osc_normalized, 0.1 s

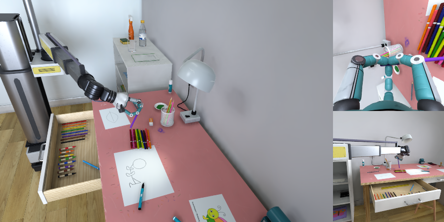R 506 -825 917, 86 -11 -49, -36 54 -76, 5, tips 0 -9 132, 7 3 132, -13 8 133. Camera 283 -1694 1510, 32 76 -56, 94 -35 6

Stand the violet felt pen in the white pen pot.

[0.138, 0.029, 0.045, 0.020, -0.056, 0.024, 1.00, 0.000, 0.000, 0.000, 0.000, 0.000, 0.000, 0.000, 0.000, 0.000]
